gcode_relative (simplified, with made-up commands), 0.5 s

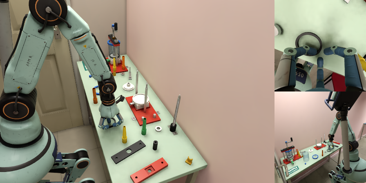R 303 -23 16, 1 0 -100, 0 -100 0, 22, tips 0 -19 133, 17 9 133, -17 9 133. Base. Camera 158 -691 741, 31 73 -60, 93 -36 3

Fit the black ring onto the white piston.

G91 G1 X-0.1 Y0.0 Z-9.8 A0.0 B0.0 C0.0 S22.2
